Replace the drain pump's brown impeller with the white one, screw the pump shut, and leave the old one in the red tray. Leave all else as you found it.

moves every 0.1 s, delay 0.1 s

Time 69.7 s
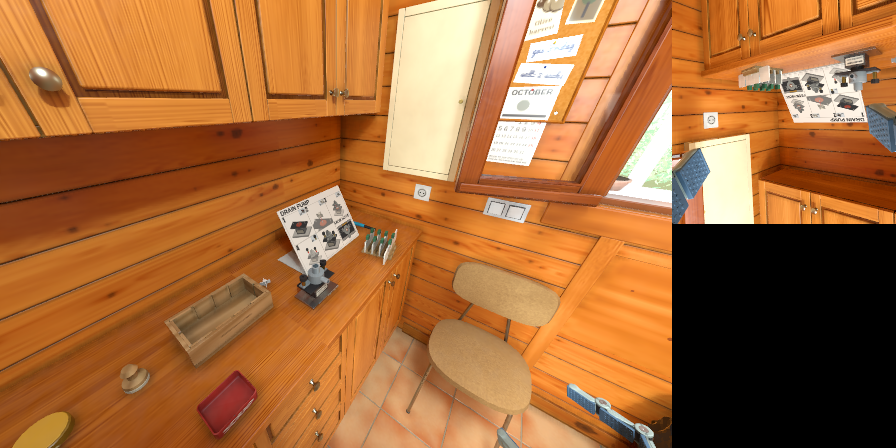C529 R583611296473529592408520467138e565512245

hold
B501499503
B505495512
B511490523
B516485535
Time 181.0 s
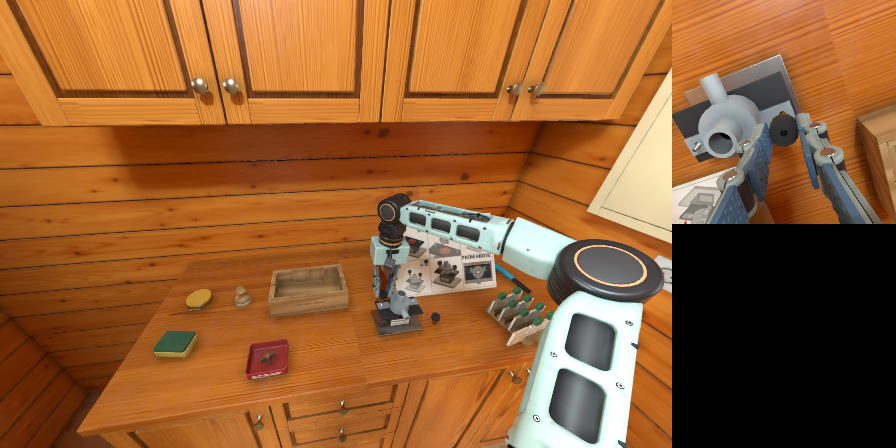C529 R537629380500600501400500493026e593556311

R501507501
R500507500
hold
hold
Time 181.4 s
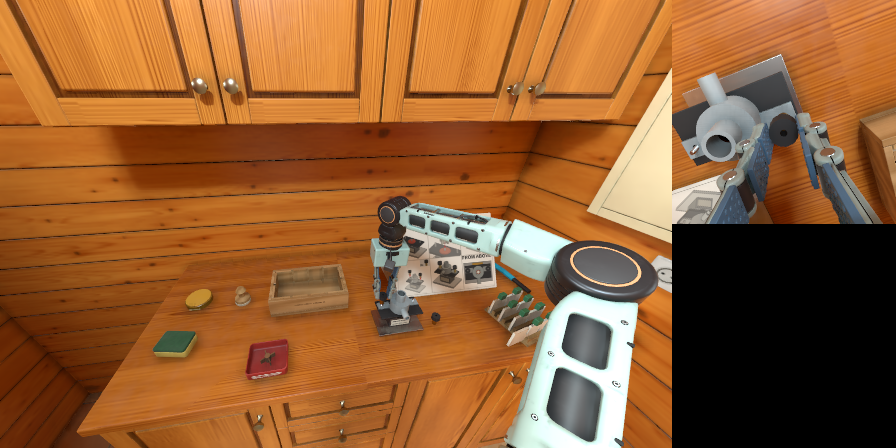C529 R538632380500600500400500493026e593557312

R500500500
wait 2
R500502500
R500505500
hold
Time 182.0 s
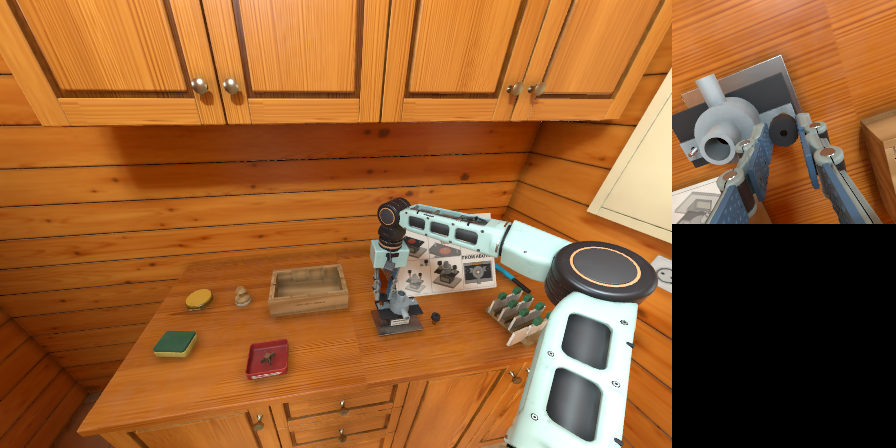C529 R537633380499600500400499493026e593557312

hold
R500502500500522500500e499497499
R500502500500544500500
R500502500500553500500
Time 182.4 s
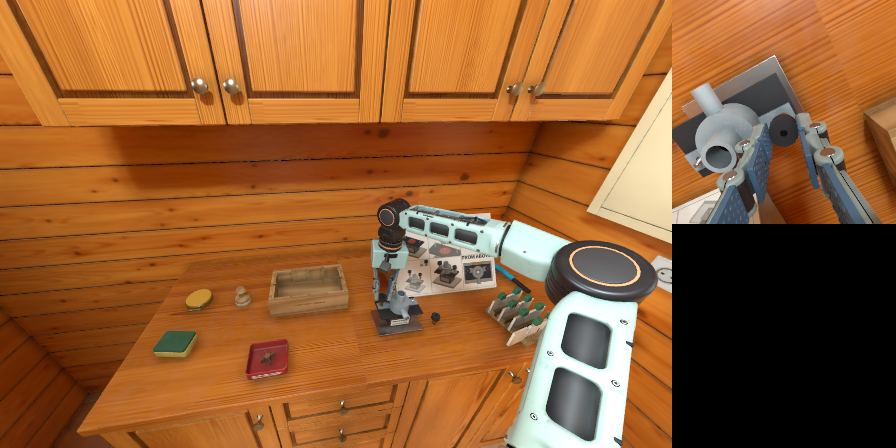C529 R537633381499600500403499525026e592555312

R500502500500554500500e492485496
R500502500500554500500
R500502500499554500500
R499502500499554500500e488484497
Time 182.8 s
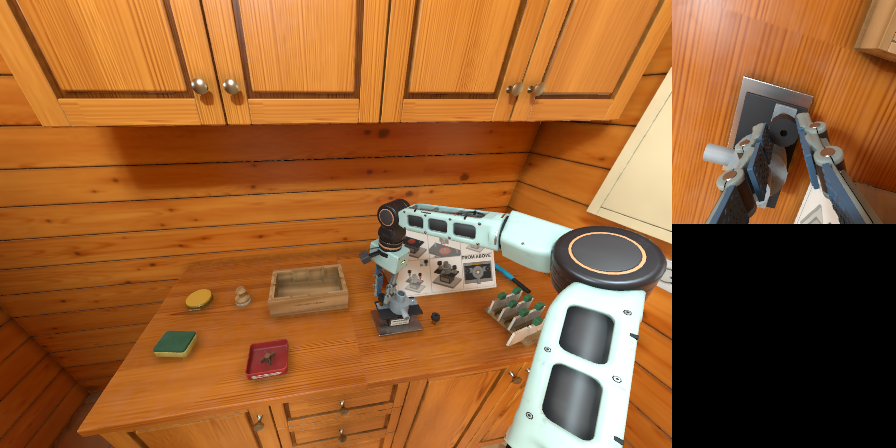C529 R538633381499600500450500586026e588548310

R499502501500555500500
R499502501500555500500e487485497
R499502501500554500500
R500502501500554500500
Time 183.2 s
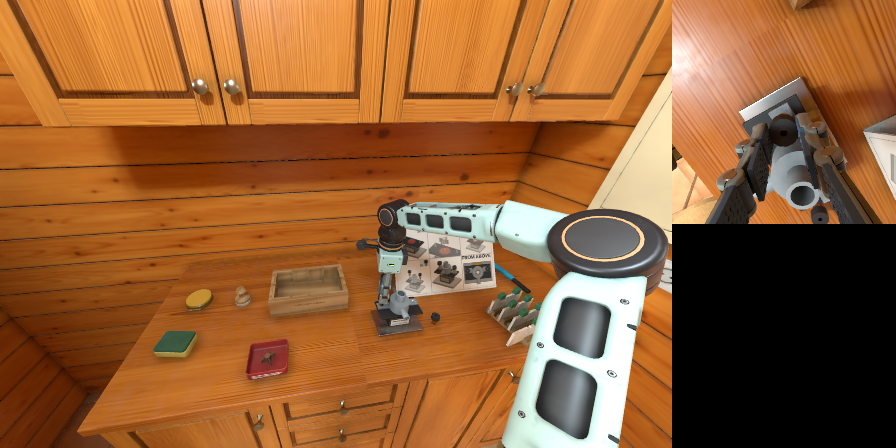C529 R537633380499600500528500596026e582541308

R500502501499554500500e484486497
R500502502499554500500
R500502502500554500500e484488498
R500502502500555500500
